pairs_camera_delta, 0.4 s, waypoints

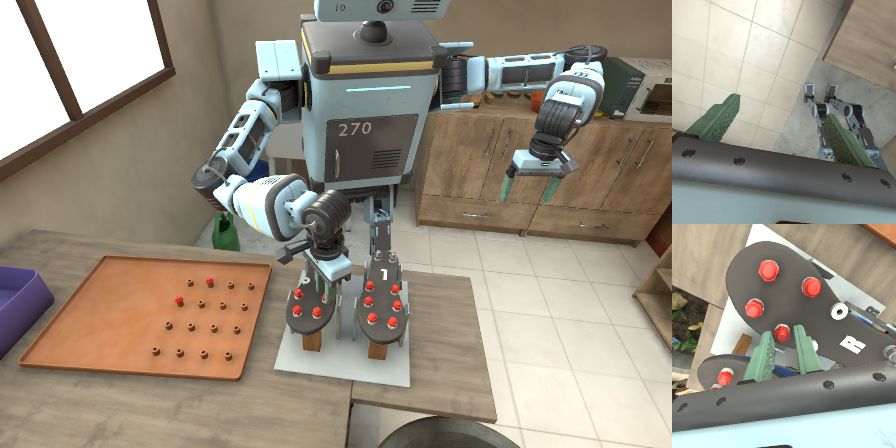R -23 145 793, -3 78 63, -55 -54 64, 25. L 483 -70 937, -1 78 62, -100 -1 -1, 100. Base. Camera 768, 1 -78 -62

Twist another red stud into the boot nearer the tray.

R: position x=-64 y=-39 z=+7 rotation rx=+0.2 ry=-8.3 rz=-7.0 | L: position x=+0 y=-1 z=+0 | base forward=+0 left=+0 turn_left=+0.0
